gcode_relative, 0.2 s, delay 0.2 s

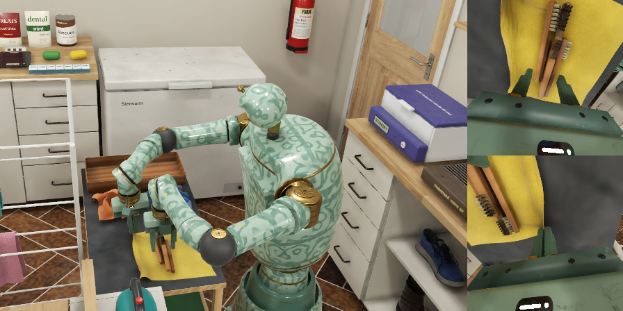R 552 -20 33, -8 -1 -100, 100 1 -8, 2. L 475 98 49, -1 0 -100, -100 0 1, 50. Base. Camera 712 1371 1132, -28 -82 -50, -96 28 8

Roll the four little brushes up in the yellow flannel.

T1 G91 G1 X0.0 Y0.0 Z0.0 A0.0 B0.0 C0.0 S2.9
T2 G91 G1 X16.6 Y16.5 Z-0.3 A0.1 B0.6 C0.0 S49.7
